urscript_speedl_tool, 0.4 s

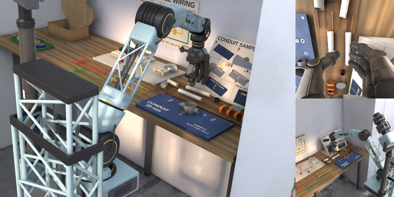R 279 812 1946, 4 100 5, 67 -7 74, 25, tips 0 -25 176, 30 23 178, 0 23 178, -30 23 178. Base. Camera 896, 2 43 90, 100 -5 0

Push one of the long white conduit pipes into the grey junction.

speedl(in_tool([0.018, 0.027, 0.021, 0.12, 0.00, -0.13]), a=5)
rq_move(212)
set_thumb([0.000, 0.000, 0.000])
set_index([0.000, 0.000, 0.000])
set_middle([0.000, 0.000, 0.000])
set_ring([0.000, 0.000, 0.000])
set_base([0.000, 0.000, 0.000])
